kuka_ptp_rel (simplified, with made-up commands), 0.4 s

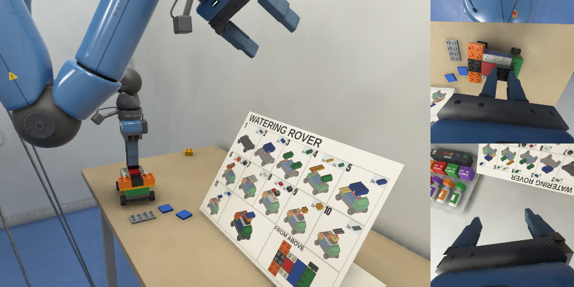R joints 4 11 141 0 -97 -32, 549 -249 456, 81 -6 -58, -25 86 -44, 94. L joints -22 -15 115 0 -100 28, 323 115 108, 0 0 -100, -10 100 0, 25. Torso joints 787. Base. Camera 293 -762 449, 29 90 -32, 95 -30 3

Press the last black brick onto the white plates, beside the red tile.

R: PTP_REL {A1 0.20, A2 -0.19, A3 0.41, A4 0.19, A5 -0.12, A6 -0.05}
L: PTP_REL {A1 -0.48, A2 -0.01, A3 1.70, A4 -0.30, A5 -1.76, A6 0.43}
L: GRIP(39.6)
